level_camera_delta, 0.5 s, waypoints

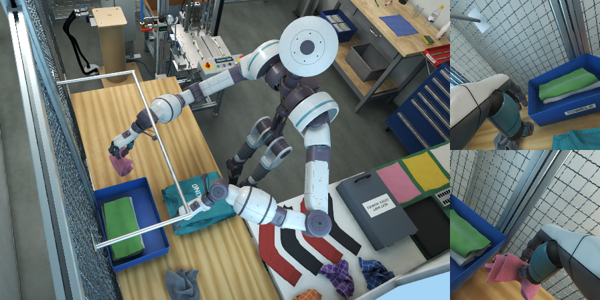R -264 1463 874, -20 97 -15, -80 -25 -54, 7, tips 24 40 154, 29 68 155, 6 67 155. L 77 1432 538, -15 98 -11, 78 19 60, 40, tips 21 -28 153, 30 -88 155, 6 -88 154. Base. Camera 1669, 16 82 55, 98 -19 0

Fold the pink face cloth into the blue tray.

R511489424500506502493t502537485i499476489m501488494 L538506442501496498501t500501500i500500500m500500500 B500500500
